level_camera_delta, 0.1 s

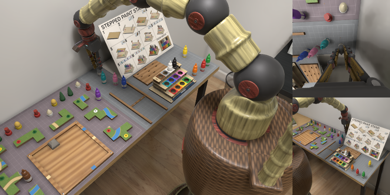R -247 853 1054, 9 99 10, -74 0 68, 18. Base. Camera 1722, 0 72 69, 100 0 0

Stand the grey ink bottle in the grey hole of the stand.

R500495500500500500497 B500500500
